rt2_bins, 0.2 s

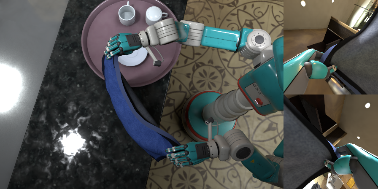R 488 -309 1329, 81 -17 -56, 55 -12 83, 1, tips 10 28 80, 14 39 83, 3 39 83, -8 33 80, -18 35 72. L 486 -13 1330, 77 -32 -56, -52 20 -83, 1, tips 10 -30 80, 14 -41 83, 2 -40 83, -8 -33 80, -19 -34 72. Camera 544 -55 1995, -11 -18 -98, -85 52 0

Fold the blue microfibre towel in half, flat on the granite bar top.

0 66 127 131 135 158 128 255 128 128 128 128 128 128 128 128 128 128 128 128 128 128 128 66 128 130 141 157 129 255 128 128 128 128 128 128 128 128 128 128 128 128 128 128 128
